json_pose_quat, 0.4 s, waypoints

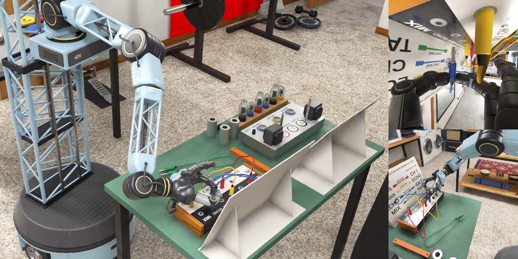R 920 -197 133, 56 77 -29, -80 60 4, 6, tips 0 -18 156, 30 95 176, 0 12 159, -30 95 176. Base. Camera 1485 -1293 1184, -43 71 -55, 83 55 5
{"arm": {"position": [0.920, -0.197, 0.133], "rotation": [0.527, -0.350, 0.722, 0.281], "gripper": 0.006, "thumb": [0.000, -0.018, 0.156], "index": [0.030, 0.095, 0.176], "middle": [0.000, 0.012, 0.159], "ring": [-0.030, 0.095, 0.176]}, "base": [0.000, 0.000, 0.000]}

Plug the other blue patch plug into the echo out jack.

{"arm": {"position": [0.919, -0.198, 0.119], "rotation": [0.551, -0.335, 0.702, 0.303], "gripper": 0.000, "thumb": [0.000, -0.004, 0.148], "middle": [0.000, -0.013, 0.143]}}
